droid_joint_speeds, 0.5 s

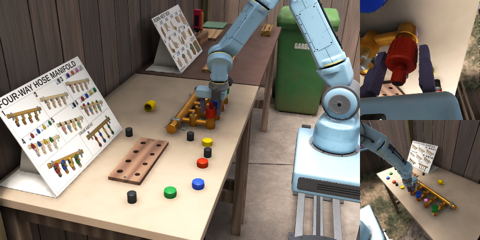R joints 12 25 21 123 -26 39 -81, 469 34 68, 1 0 -100, -100 -2 -1, 47. Torso joints 494. Camera 204 1311 662, 27 -86 -44, -95 -30 0

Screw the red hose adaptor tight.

[0.42, 0.13, 0.44, -0.08, -0.39, 0.15, -1.83, 0.35, 0.000]
